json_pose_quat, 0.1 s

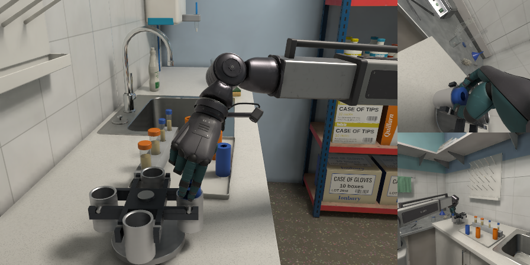R 719 249 131, 30 -5 -95, 20 98 1, 35, tips 15 21 122, 24 71 123, 6 71 123, -8 28 65, -17 31 56. Base. Camera 691 819 465, 2 -93 -37, -100 -2 0
{"arm": {"position": [0.719, 0.249, 0.131], "rotation": [0.152, 0.100, 0.983, -0.009], "gripper": 0.035, "thumb": [0.015, 0.021, 0.122], "index": [0.024, 0.071, 0.123], "middle": [0.006, 0.071, 0.123], "ring": [-0.008, 0.028, 0.065], "little": [-0.017, 0.031, 0.056]}, "base": [0.000, 0.000, 0.000]}

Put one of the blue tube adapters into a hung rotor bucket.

{"arm": {"position": [0.720, 0.249, 0.130], "gripper": 0.036, "thumb": [0.015, 0.020, 0.122], "middle": [0.006, 0.072, 0.123], "little": [-0.016, 0.031, 0.057]}}
